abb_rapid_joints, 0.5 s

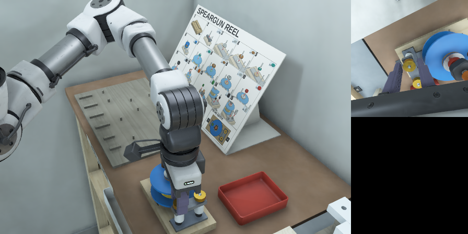R joints -20 108 85 128 72 83 -85, 497 -267 953, 0 0 -100, 38 92 0, 31. Torso joints 614. Base. Camera 191 -638 1503, 51 64 -58, 78 -62 0
MoveAbsJ [-20.3,108.2,84.7,127.9,72.3,82.9,-84.7], vmax, fine, tool0;
g_MoveTo 30.9;
Set_torso [614.1];
Set_base [0.0,0.0,0.0];

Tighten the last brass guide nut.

MoveAbsJ [-20.5,110.0,85.5,128.0,71.4,81.2,-150.9], vmax, fine, tool0;
